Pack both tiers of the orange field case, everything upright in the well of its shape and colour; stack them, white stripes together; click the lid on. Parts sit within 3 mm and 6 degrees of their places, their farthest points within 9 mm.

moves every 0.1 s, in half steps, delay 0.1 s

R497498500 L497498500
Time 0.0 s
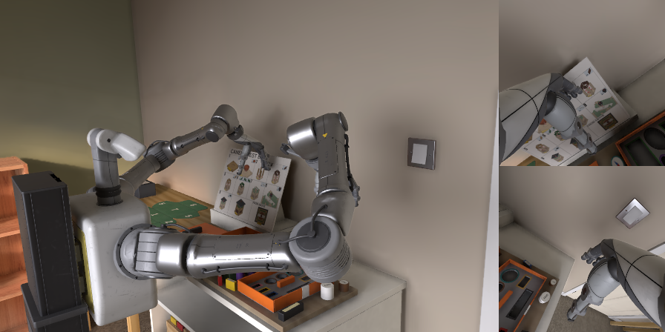C512 R554592532500600500583500555104t509490633i525612635m507613635r489613631e531585443 L503591648500600500417500445104t509510633i525388635m506387635r489387631e409579670

R497492500 L497494500
R497480500e502484503 L497480500e503484500
R497464500e501466502 L497464500e503468500
R496452498e502456503 L497452500e504456499
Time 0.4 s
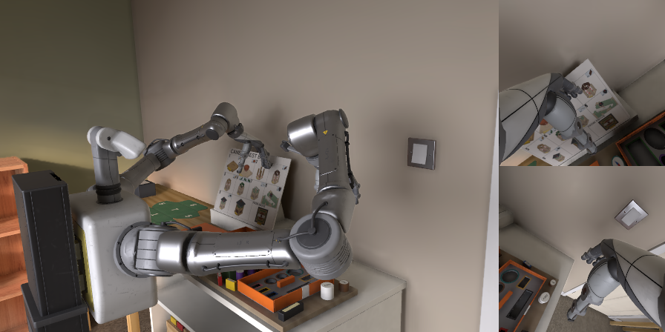C512 R554589532500600500583500555104t509490633i525612635m507613635r489613631e531583443 L503588648500600500417500445104t509510633i525388635m506387635r489387631e409577670

R496444498e503454508 L497446500e506454498
R498446501e503454508 L497446500e506454498
R498452501e502456506 L497452500e503456498
R497460500e502464503 L497460500e502462499
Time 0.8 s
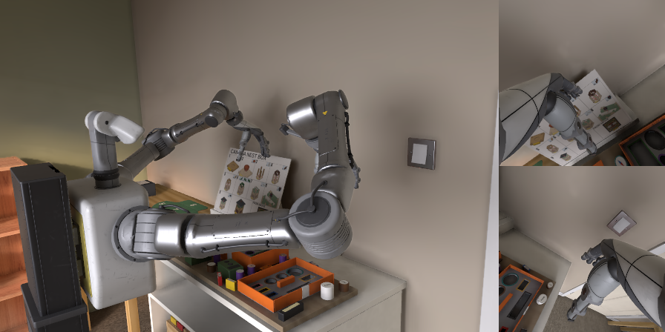C512 R554578532500600500583500555104t509490633i525612635m507613635r489613631e531573443 L503577648500600500417500445104t509510633i525388635m506387635r489387631e409567670

R497462500e502466503 L497462500e503466500
R497468500e503466500 L497468500e501468502
R497482500e502478499 L497482500e501480502
hold
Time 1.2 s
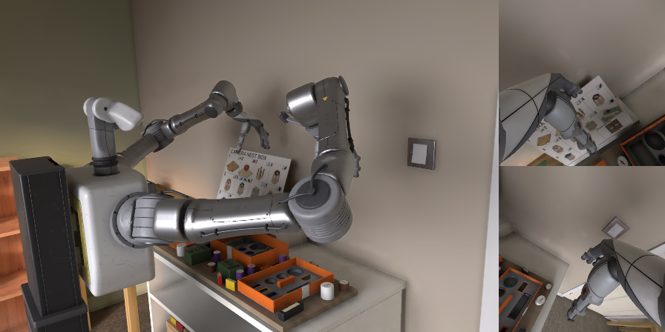C512 R554571532500600500583500555104t509490633i525612635m507613635r489613631e531564443 L503569648500600500417500445104t509510633i525388635m506387635r489387631e409558670

hold
hold
hold
hold
B493502502
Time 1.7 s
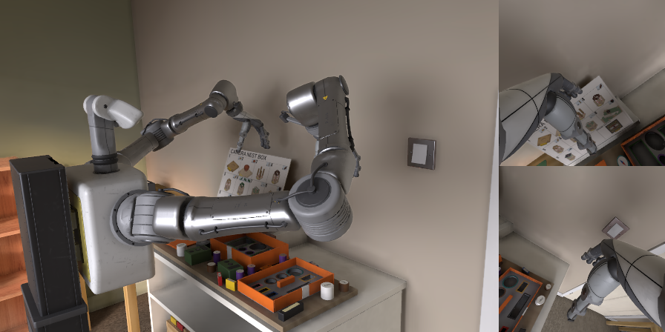C512 R554571532500600500583500555104t509490633i525612635m507613635r489613631e531563443 L503570648500600500417500445104t509510633i525388635m506387635r489387631e409557670

B480507506
B466513511
B456516515
B452517516
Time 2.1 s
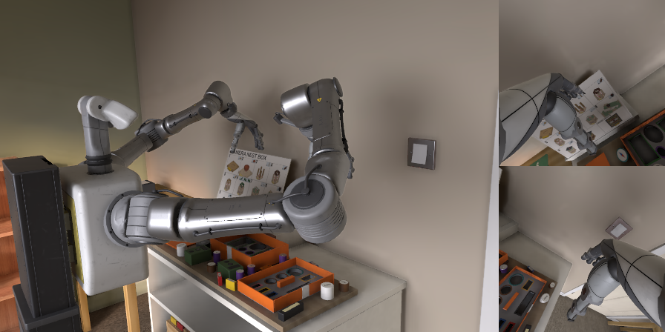C512 R547572532499600500582501557104t509490633i525612635m507613635r489613631e524563443 L494570647499600500418499443104t509510633i525388635m506387635r489387631e398557668

B456516514
L507504500 B466513511
B481507507
hold
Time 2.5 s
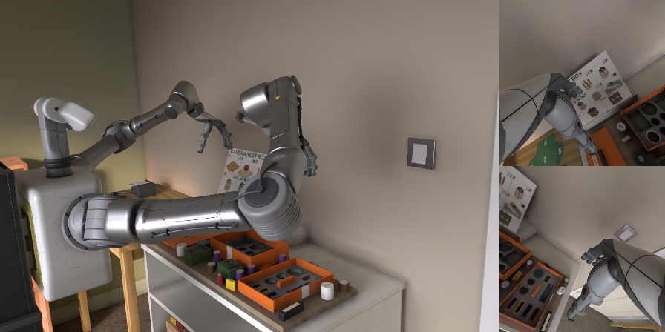C512 R526570534501600500580499560104t509490633i525612635m507613635r489613631e508563444 L468569647500600500420500440104t509510633i525388635m506387635r489387631e373557664

hold
hold
hold
hold
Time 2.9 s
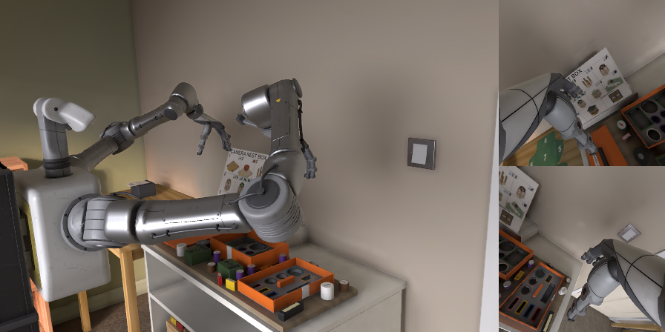C512 R526572535499600500580501561104t509490633i525612635m507613635r489613631e507564444 L467570647499600500420499439104t509510633i525388635m506387635r489387631e371558663

hold
hold
hold
hold
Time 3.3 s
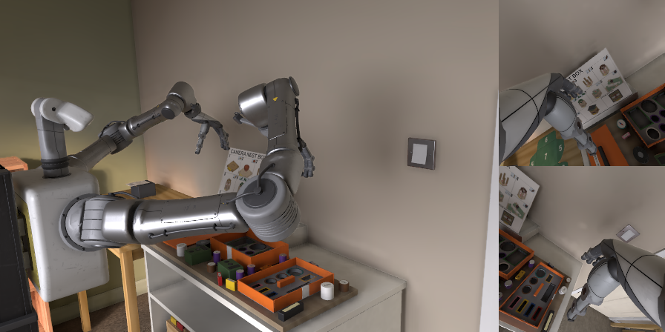C512 R524570534500600500580500561104t509490633i525612635m507613635r489613631e507563444 L465569647500600500420500439104t509510633i525388635m506387635r489387631e371557663

hold
Rm500499500
Ri497500500m499484499r500491501
Ri494500500m498457486r499460495
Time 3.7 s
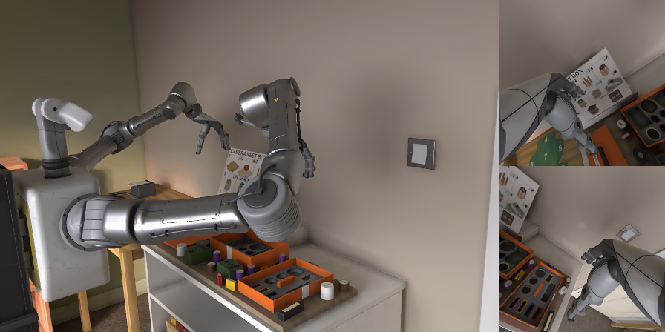C512 R524571534500600500580500561104t509490633i525612635m507613635r489613631e507563444 L466569647500600500420500439104t509510633i525388635m506387635r489387631e371557663

Ri493500499m499442461r500434467
Ri494500499m501454449r500444446
Rm502479461r502473451
Rm501495482r501496473
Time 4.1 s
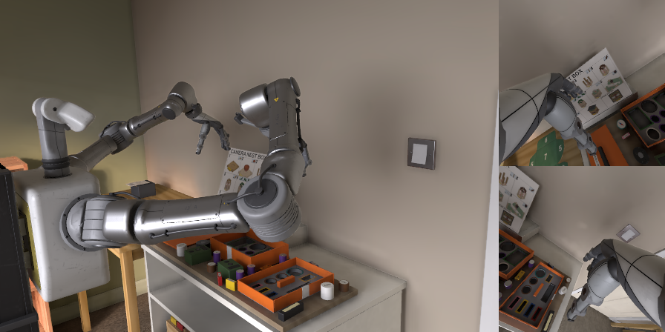C512 R525571534500600500580500561076t509490633i518612634m505552599r488547600e507563444 L466570647500600500420500439104t509510633i525388635m506387635r489387631e371557663

Rr501500490
Rr500500495
Rm500500499
R497502500t501505501i500491502
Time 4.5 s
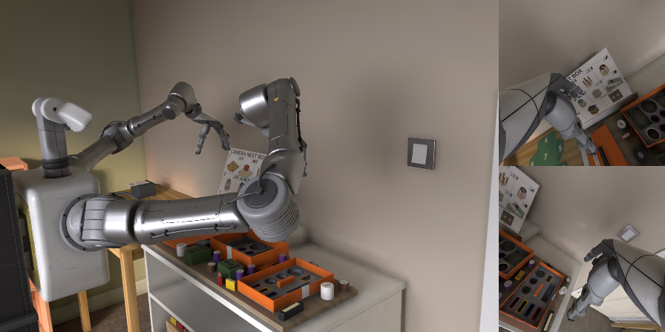C512 R524571534500600500580500561074t509490633i516612634m506547581r489543572e507563444 L466569647500600500420500439104t509510633i525388635m506387635r489387631e371557663

R499510498t501509501i500488502
R504526499t502511500i500486501
R516548501500502500500t502510500i500489500
R530570500t501509500i500490500
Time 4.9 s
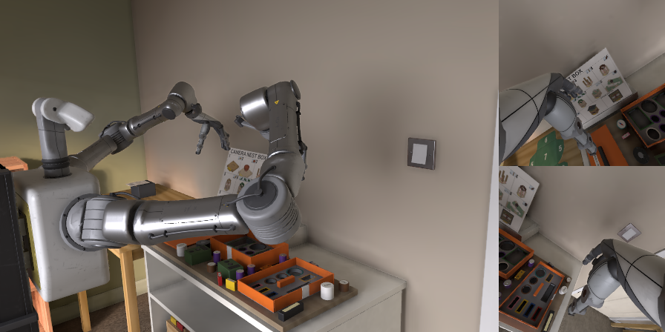C512 R525574534500600500580500561059t510499634i516600636m507547580r489543571e506565443 L466569647500600500420500439104t509510633i525388635m506387635r489387631e371557663

R543584497500504500500t501510500i500490500
R549590498t502511500i500489500
R552592498502504499500t502510500i500491500
R550592500502504499500t501510500i500496500
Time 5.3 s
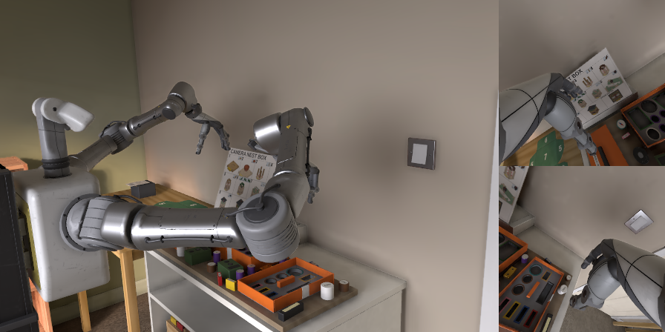C512 R534591534499600500581501559040t512511634i516587636m507547580r489543571e506572439 L466569647500600500420500439104t509510633i525388635m506387635r489387631e371557663

R544594499500504497500t500502500i500497500
R540598500500504497500t500501500
R534600499t500501500
R527602499500502500500t500503500
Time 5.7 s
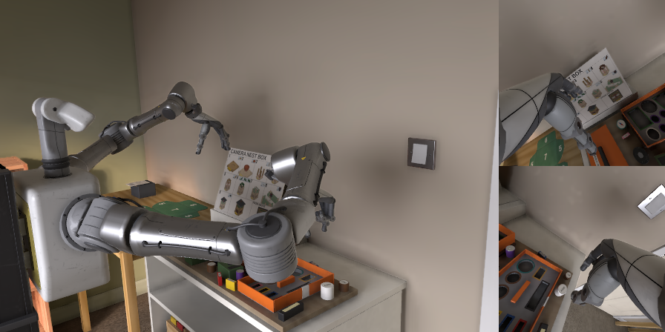C512 R543609534500600500582500557031t513518634i516582636m507547580r489543571e505581437 L466569647500600500420500439104t509510633i525388635m506387635r489387631e371557663

R518604501t500504499i500495499
R513594500t500502500i500499500e496554501
R504576499i500501500
R500552500
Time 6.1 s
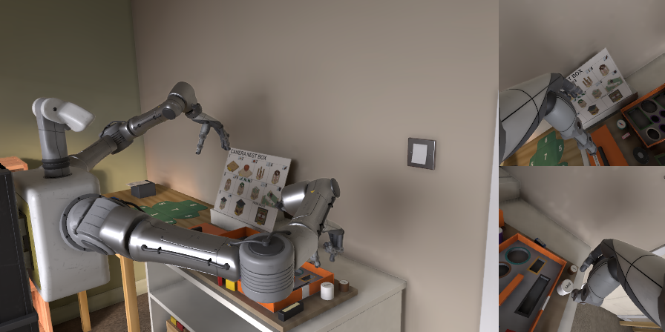C512 R550634534499600500583501556026t514521634i516579635m507547580r489543571e504591436 L466569647500600500420500439104t509510633i525388635m506387635r489387631e371557663

R497532500i500501500
R497516500
R497506500
R497502500
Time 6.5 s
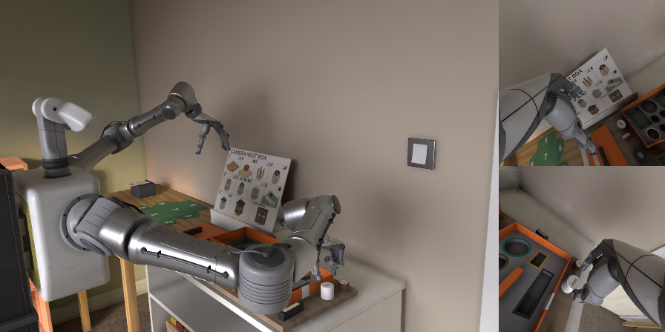C512 R550643534500600500583500556027t514521634i516581636m507547580r489543571e503595436 L466569647500600500420500439104t509510633i525388635m506387635r489387631e371557663

hold
hold
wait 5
R496496501
hold
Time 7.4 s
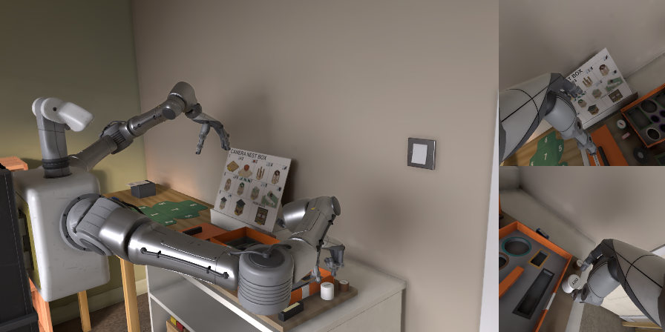C512 R550644534500600500583500556027t514521634i516581636m507547580r489543571e503595436 L466569647500600500420500439104t509510633i525388635m506387635r489387631e371557663

R497496500
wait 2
R498504501502502499500
R500510503
R500516503
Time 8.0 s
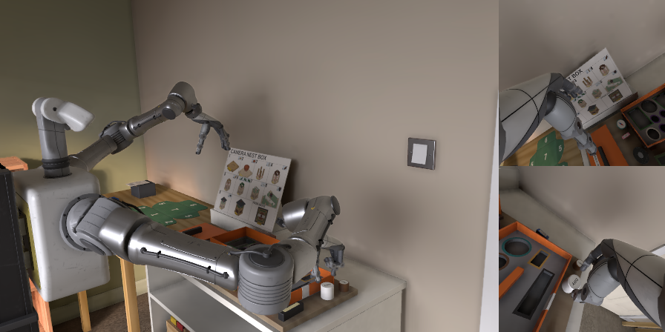C512 R550644534500600500583500555027t514521634i516581636m507547580r489543571e503596436 L466569647500600500420500439104t509510633i525388635m506387635r489387631e371557663

R498520501
R497524500
R497522500t500502500i500498500
R497514500t501505500i500495500
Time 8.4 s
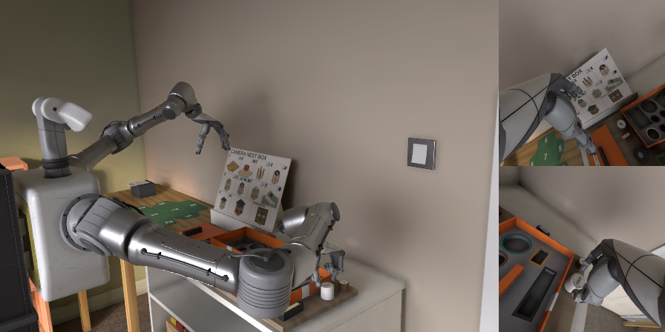C512 R550649534500600500583500555027t514521634i516581636m507547580r489543571e503598436 L466569647500600500420500439104t509510633i525388635m506387635r489387631e371557663

Ri500495500
Rt501504500i500495500
Rt501504500i500495500
Ri500494500
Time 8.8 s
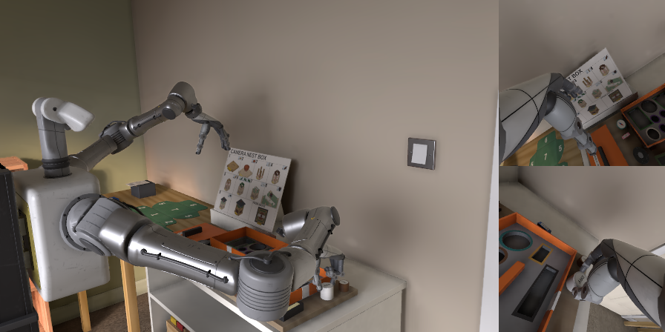C512 R550651534500600500583500555021t514525634i517577636m507547580r489543571e503599436 L466569647500600500420500439104t509510633i525388635m506387635r489387631e371557663

Ri500496499
Rt501509498i501490497m500500498r500501498
R497496500t501516496i502485496m500500496r500500497
R497484500t501517496i502484496r500500497
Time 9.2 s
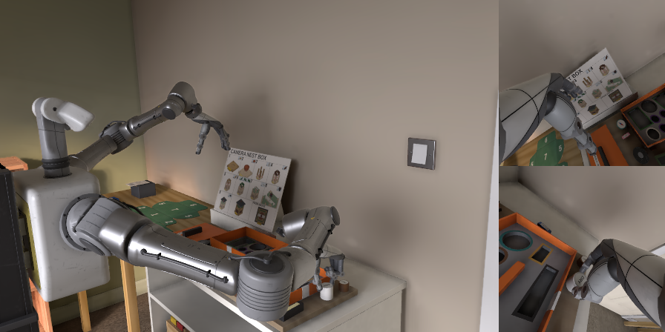C512 R550651534500600500583499555019t514526634i517574635m507547580r489543571e503599436 L466569647500600500420500439104t509510633i525388635m506387635r489387631e371557663

R498468501t501518496i502483496m500500497r500500497
R497446502t501517496m500500497r500500497
R490432507500504500500t501517495m500500497r500500497
R469440526500518500500t501517495i502483495m500500497r500501497
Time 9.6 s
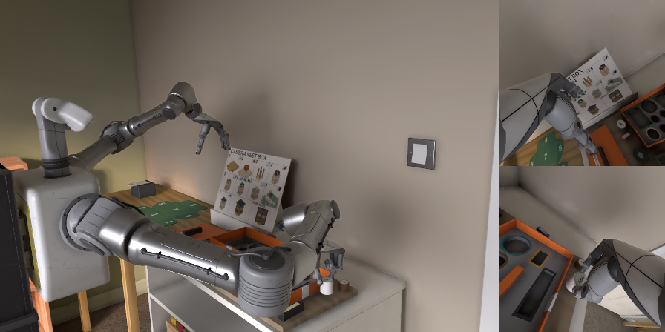C512 R550645535500600501583499555017t515527634i517574636m507547575r489544567e503596436 L466569647500600500420500439104t509510633i525388635m506387635r489387631e371557663

R446456548500532500500t501517495m500500497r500501497
R436470561499538498500t501517496m500500497r500501497
R433478564497538500500t501517496m500500497r500501497e529518598
R433484564498538501500t501517496m500500497
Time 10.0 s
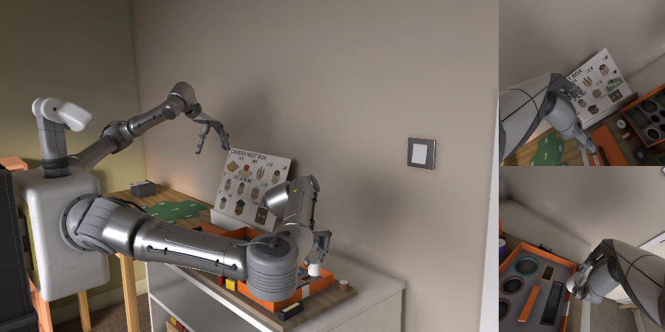C512 R543635541500600501591499541017t515527634i517573635m507547572r489545563e508594446 L466569647500600500420500439104t509510633i525388635m506387635r489387631e371557663

R432486562500538500500t501518496m500501498r500501498e522502609
R432488562499540498500t501518496m500501498r500501499e522472611
R432490562497540500500t501518496e519452614
R434490562498538501500t501518495e510446618
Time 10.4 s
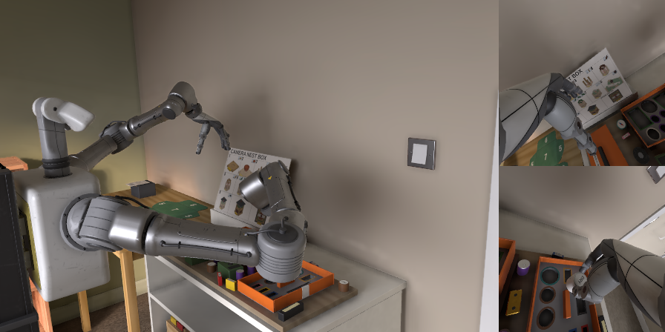C512 R527632556501600501600499509018t515527634i517573635m507548568r489546560e513593468 L466569647500600500420500439104t509510633i525388635m506387635r489387631e371557663

R436492561500538500500t501518495e502448614
R435494560500538500500t501518495e493452616
R435496560498538501500t501517495e484454618
R435498560498538501500t501517496e474452618 Le503502500
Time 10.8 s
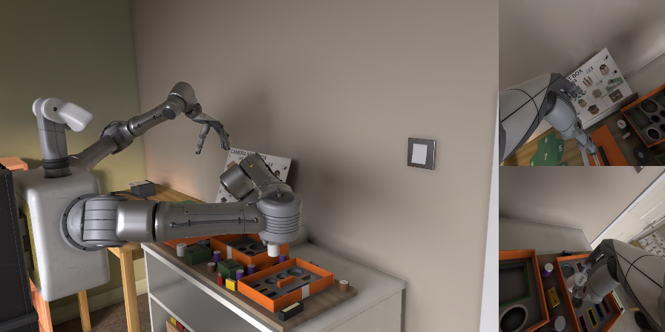C512 R513631570501600501598499480018t515527634i517573635m507548567r489546560e514582492 L466570647500600500420500439104t509510633i525388635m506387635r489387631e371557663

R435500560500538500500t501518496e466450611
R435510557500538500500t501518496e458460610
R440518553500536500500t501518496e455474599
R463536533500522500500t501518495e467484565
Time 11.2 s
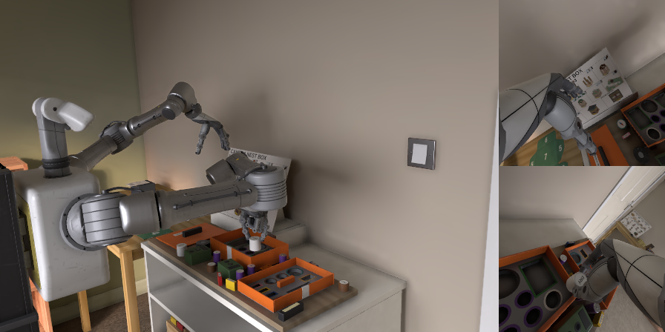C512 R499632583501600499588499453018t515527634i517573635m507548567r489546560e507571517 L466570647500600500420500439104t509510633i525388635m506387635r489387631e371557663

R487550512501508502500t501518495e483492531
R499544498t501518495e491492514
R501526494t501517495e496496505
R499510496t501517495e496494505
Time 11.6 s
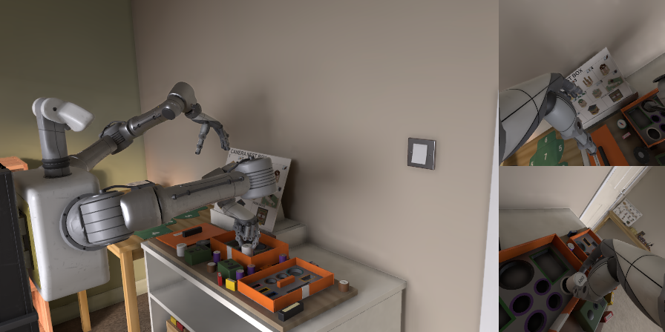C512 R495641588501600499583499444018t515527634i517573635m507548567r489546560e502568526 L466570647500600500420500439104t509510633i525388635m506387635r489387631e371557663

R499502498t501518496e496492505
R499500498t501518496
Rt501518496
Rt501518495
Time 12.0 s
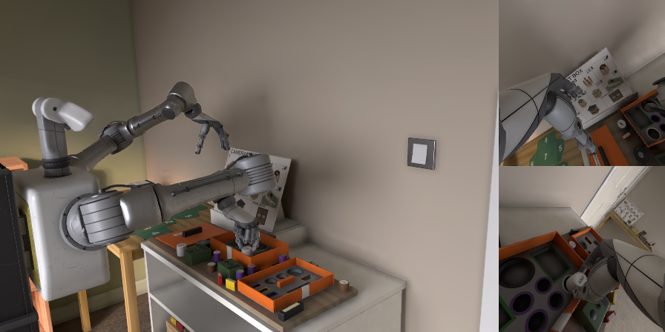C512 R495643588500600500583500444018t515527634i517573635m507548567r489546560e501567527 L466569647500600500420500439104t509510633i525388635m506387635r489387631e371557663

Rt501518495
Rt501518495
Rt501517496
R500498497t501517496
R501498494t501518496
Rt501518495
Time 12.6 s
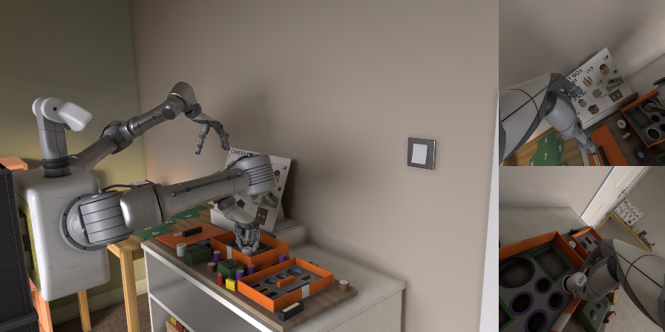C512 R495643588500600500583500444018t515527634i517573635m507548567r489546560e501567527 L466570647500600500420500439104t509510633i525388635m506387635r489387631e371557663

Rt501518495
Rt501518495
Rt501518495
R502500499t501517496
R506500501504500502500t501517496e500494497
R506502501505500504500t501518495e499486498
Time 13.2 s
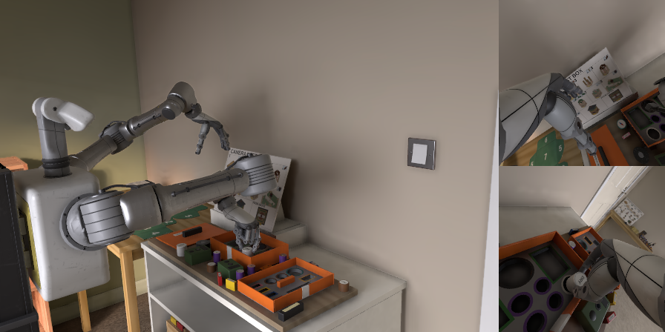C512 R495643588500600500583500444018t515527634i517573635m507548567r489546560e502567527 L466570647500600500420500439104t509510633i525388635m506387635r489387631e371557663

R503502498t501518495e497486502
R500502497501500502500t501518495
R499504498t501517496
R500508497t501517496
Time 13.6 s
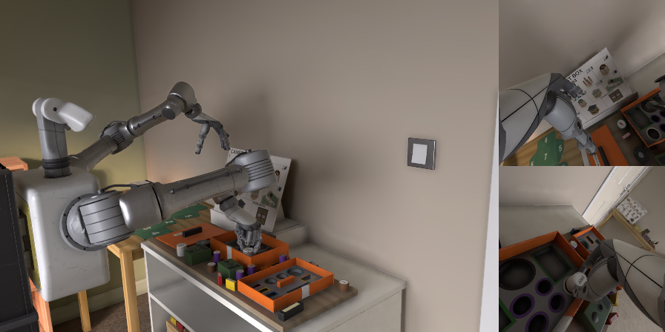C512 R496644588498600502583502444018t515527634i517573635m507548567r489546560e501564526 L466569647500600500420500439104t509510633i525388635m506387635r489387631e371557663

R500510497t501518496
R500508497t501518495
Rt501518495
Rt501518495
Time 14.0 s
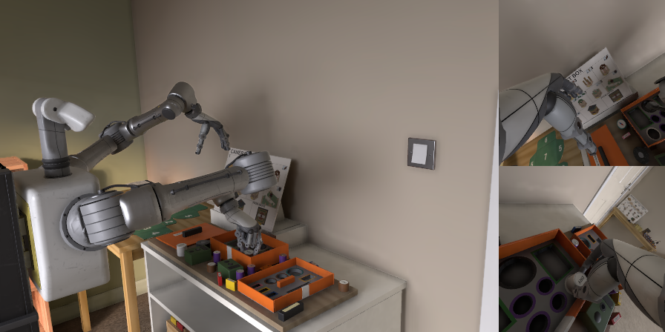C512 R496647588498600502583503444018t515527634i517573635m507548567r489546560e501565526 L466570647500600500420500439104t509510633i525388635m506387635r489387631e371557663

Rt501517496
Rt501517496
R500502497t501518496
R500508497502500503500t501518495
R499514496504500505500t501509498i501492498
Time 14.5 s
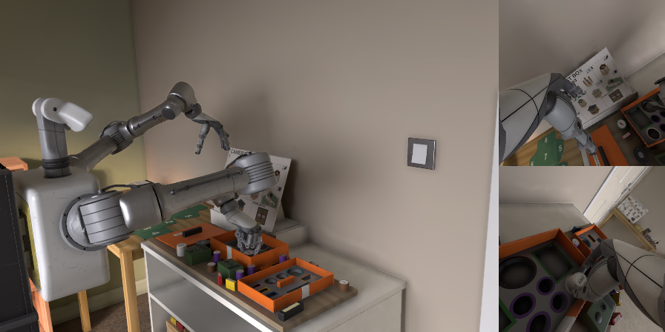C512 R496647588498600502583503444018t515527634i517573635m507548567r489546560e501566526 L466570647500600500420500439104t509510633i525388635m506387635r489387631e371557663

R499512496t500500499i500500501
R500508497501500502500t500499500i500501500
R500504497501500502500
Rt500500501i500501499
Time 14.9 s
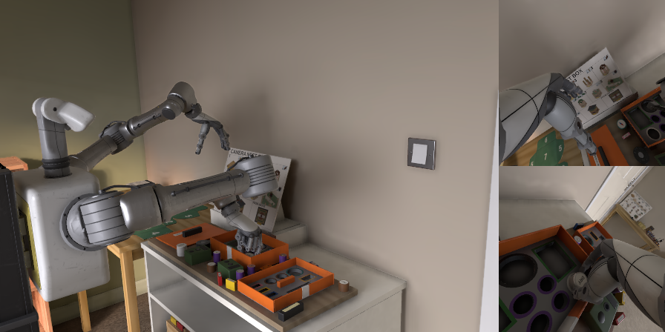C512 R496650588496600504583506444021t514524634i517574636m507548567r489546560e502567525 L466570647500600500420500439104t509510633i525388635m506387635r489387631e371557663

Rt500500499
R499496498t499497500i500505500m500500501
Rt500496499m500499506r500498505
R499490498m500498508r500497507
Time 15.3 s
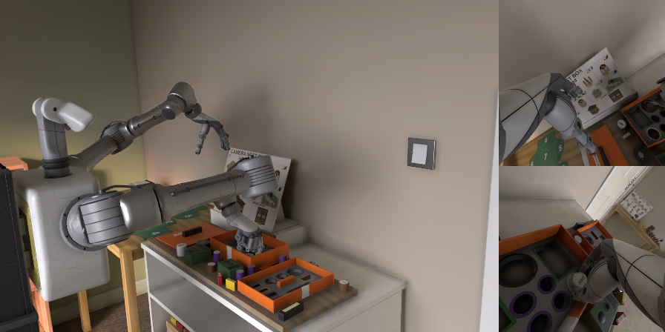C512 R496650588495600504583506444024t514522634i517577635m507548568r489546560e502568525 L466570647500600500420500439104t509510633i525388635m506387635r489387631e371557663

R498478497t500499500m500498508r500498508
R494464499m500500506r500499506
R486448501500496500500i499501500m500501505r500500504
R463448508499490498500t500503500i499497500r500500503e483460518
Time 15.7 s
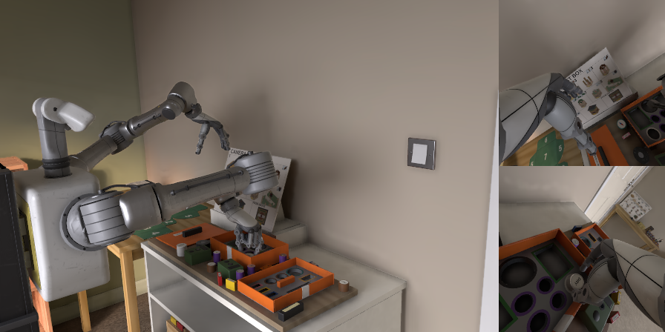C512 R495644588495600504583506445026t514520634i517579635m507547578r489543569e502565525 L466570647500600500420500439104t509510633i525388635m506387635r489387631e371557663

R432462516498482497500t501505500i500496500e464448542
R410480523496476495500e452456559
R402498527498474494500t500501500e452478562
R416514521498478494500t500506499i500493499m500500499r500500498
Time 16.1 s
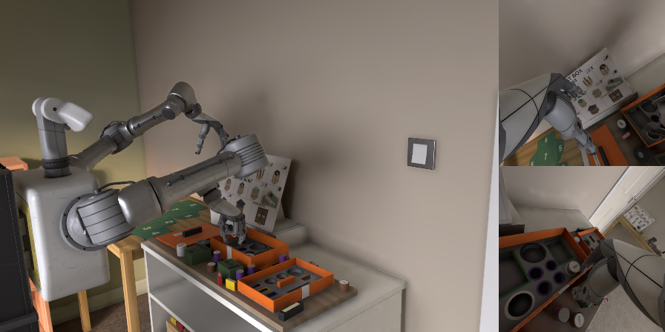C512 R480638593498600501590502457021t514525634i517576635m507547580r489543572e496555532 L466570647500600500420500439104t509510633i525388635m506387635r489387631e371557663

R438524514498484497500t500501500i499499500m500500501r501500500
R462526506500490500500t500504499i500496499m500499500r500500499
R483522501500494500500t500499501i500503501m500500501r500500501
R496514498t500499501
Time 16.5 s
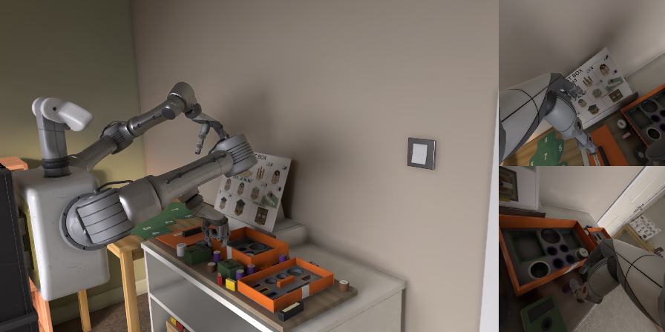C512 R468643596500600500594500467016t515528633i516573635m507547580r489543571e489556542 L466570647500600500420500439104t509510633i525388635m506387635r489387631e371557663

R500508497
Rt500499500
hold
hold
R499508498501500502500
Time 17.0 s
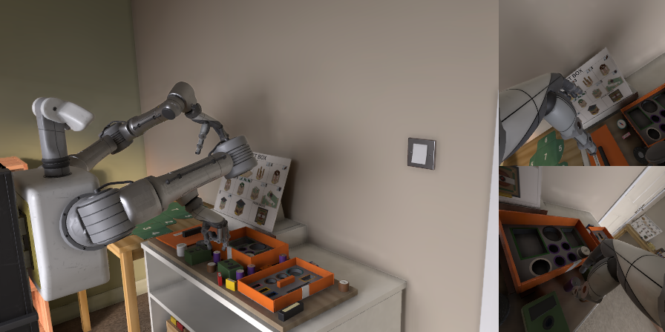C512 R468645596501600500595500468019t515526634i517576636m507547580r489543571e488558542 L466570647500600500420500439104t509510633i525388635m506387635r489387631e371557663

R499516498
R499518498
R499516498t500502500i499497499
R498512497t501505500i500493499
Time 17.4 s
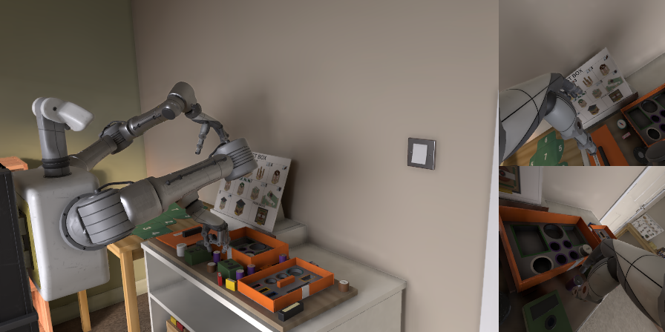C512 R468647596500600500595500468019t515526634i517576636m507547580r489543571e489560543 L466570647500600500420500439104t509510633i525388635m506387635r489387631e371557663

Ri500494500
R500500497t501504500i500496500
Rt500504500i500496500
Rt500499500i501495500
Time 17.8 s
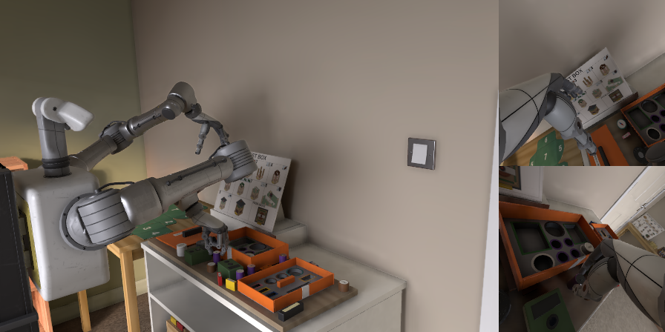C512 R468649596500600500595500468012t515530634i516570636m507547580r489543571e488561543 L466570647500600500420500439104t509510633i525388635m506387635r489387631e371557663

Rt500502499i500496499
Rt500509497i501491497m500500497r500500498
R499496498t502517495i502486495r500500497
R499486498t502518495i503485495m500500496r500500497
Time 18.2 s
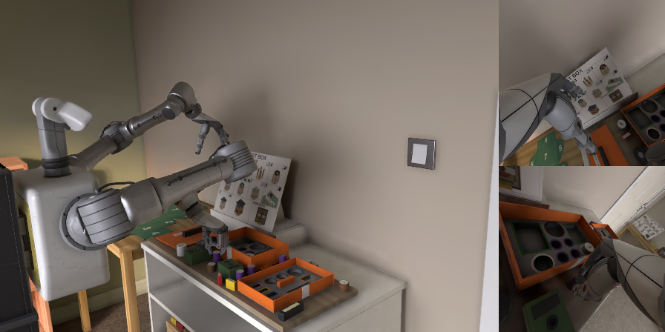C512 R468649596500600500595500468010t515531634i517567635m507547579r489543570e489561543 L466570647500600500420500439104t509510633i525388635m506387635r489387631e371557663

R499474496t501517495m500500497r500500497
R499458496t501517495i502485495m500500497r500500497
R503442498t501516496m500500497r500500497
R517430499t502516496m500500497r500500497
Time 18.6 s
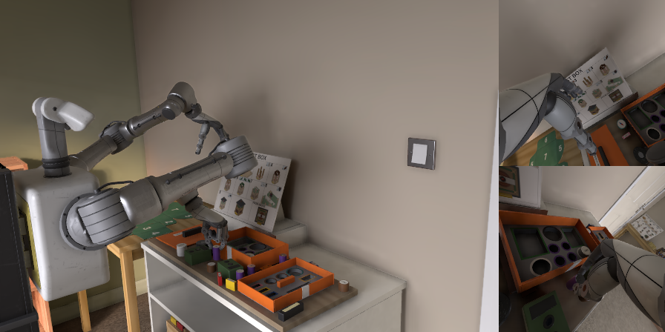C512 R468643596500600501595500468009t516532634i517567635m507547575r489544566e489557542 L466570647500600500420500439104t509510633i525388635m506387635r489387631e371557663

R533428500t501517495m500500497r500501497
R557444502t501517495m500500497r500501497
R574468504t501517495m500500497r500501497
R574504504t501516495m500500497r500501498
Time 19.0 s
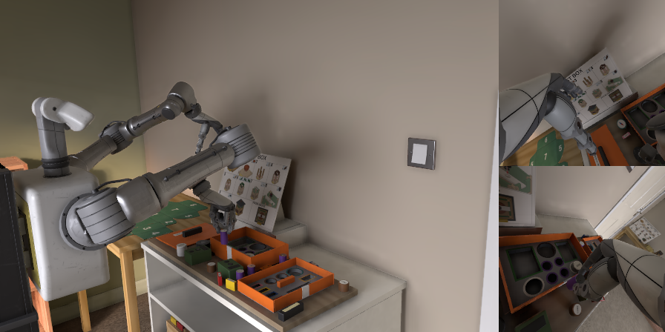C512 R477630597500600500595500468009t516532634i517567635m507547571r489544563e491549536 L466569647500600500420500439104t509510633i525388635m506387635r489387631e371557663

R560534502t501516495m500501497
R533548500t501517495r500502499
R509548498t501516495
R498536497t501516495
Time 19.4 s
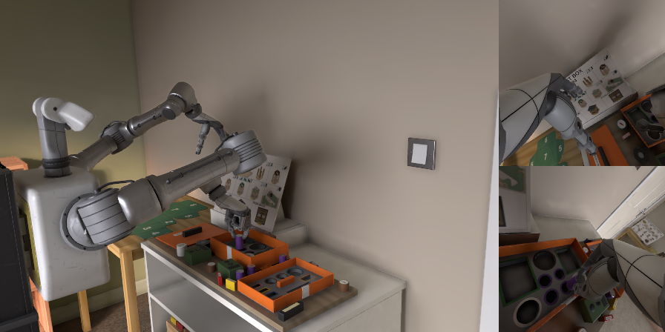C512 R488637598499600500595501468010t516532634i517567635m507548568r489546561e495553533 L466570647500600500420500439104t509510633i525388635m506387635r489387631e371557663

R499520496t501516495
R499508496t501516495
Rt501516495
R499500498t501516495
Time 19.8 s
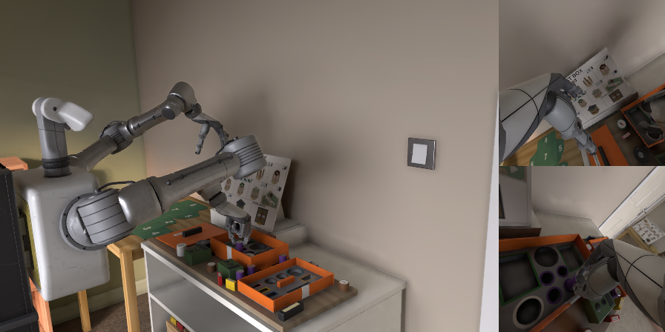C512 R488642598500600500595500468010t516532634i517567635m507548568r489547560e495556534 L466570647500600500420500439104t509510633i525388635m506387635r489387631e371557663

Rt501516495
Rt501516495
Rt501516495
Rt501516495
R499500496t501516495
R499502496t501516495
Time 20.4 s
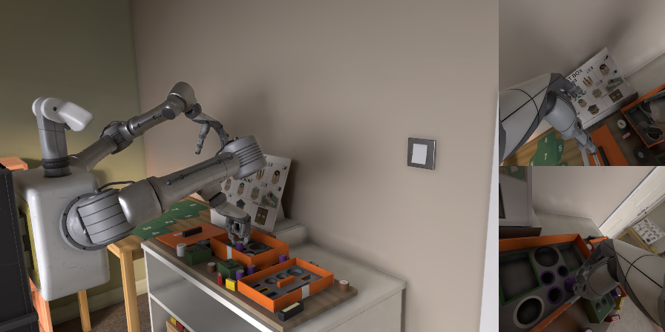C512 R488642598500600500595500468010t516532634i517567635m507548568r489547560e495556534 L466570647500600500420500439104t509510633i525388635m506387635r489387631e371557663

R500504497t501516495
R499506498t501516495
R499508498t501516495
R500508497t501516495
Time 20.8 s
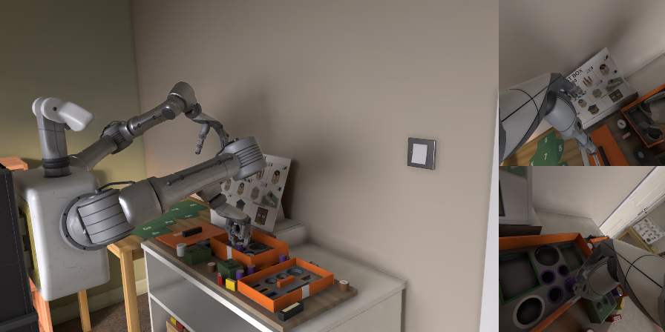C512 R488643598500600500595500468010t516532634i517567635m507548568r489547560e495557534 L466570647500600500420500439104t509510633i525388635m506387635r489387631e371557663

R500506497t501516495
Rt501516495
Rt501516495
Rt501516495
R499498496t501516495
